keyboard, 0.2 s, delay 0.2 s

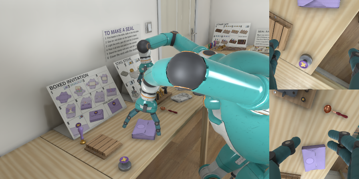R 56 437 1115, 9 100 -3, 97 -10 -23, 51, tips 0 -35 146, 12 34 146, -12 33 146. L -3 487 765, -22 97 5, 95 22 -22, 126, tips 0 76 145, 12 -74 146, -12 -74 147. Base. Camera 607, -3 37 93, 100 7 0

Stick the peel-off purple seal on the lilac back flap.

L> a18 f6 s28 k1 l3 x23 thumb 0 -4 0 index 0 5 0 middle 0 6 0
